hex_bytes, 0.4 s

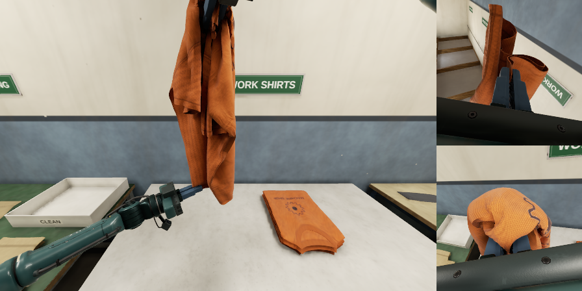R -16 -133 397, -31 42 85, 94 -1 35, 9. L -70 327 417, 88 -12 45, -46 -5 89, 3. Base. Head 0 22. Camera 1470, 0 37 93, 100 0 0

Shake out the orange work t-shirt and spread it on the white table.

6C4A1B7648027EC80CF296829265D784D8E6B57F49800800800800800
